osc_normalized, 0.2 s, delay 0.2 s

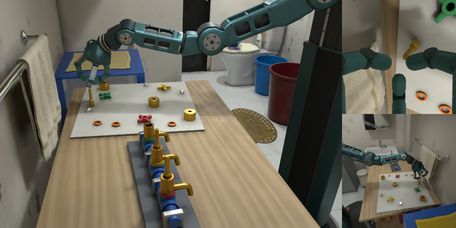R 680 -411 99, 33 -22 -92, -55 75 -38, 22, tips 0 -19 136, 17 10 136, -16 10 136. Base. Camera 968 602 504, -47 -75 -46, -85 53 0

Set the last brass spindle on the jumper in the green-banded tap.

[0.000, 0.000, 0.000, 0.000, 0.000, 0.000, 0.71, 0.000, 0.000, 0.000, 0.000, 0.000, 0.000, 0.000, 0.000, 0.000, 0.000, 0.000, 0.000]
